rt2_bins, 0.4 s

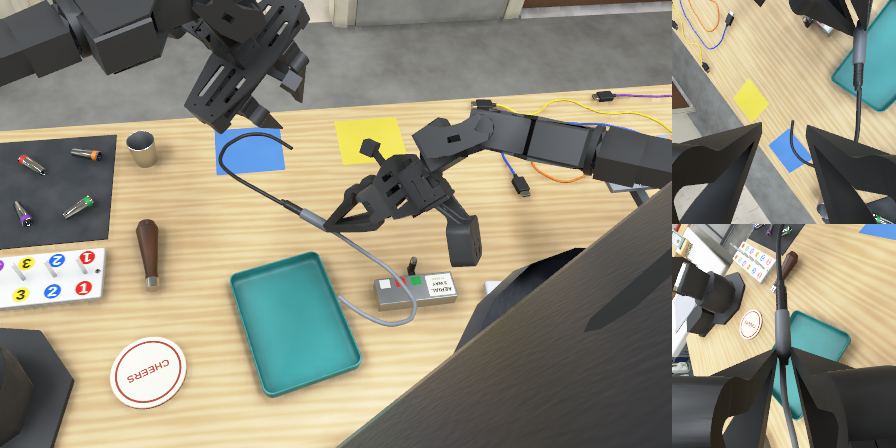R 248 57 1016, -12 69 -71, 76 -39 -51, 11. L 343 126 1104, 29 -31 -91, -74 53 -42, 36. Camera -139 69 1561, 58 -2 -81, 4 -100 5

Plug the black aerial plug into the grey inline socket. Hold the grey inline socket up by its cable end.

0 85 144 84 115 122 146 250 128 128 128 128 128 128 119
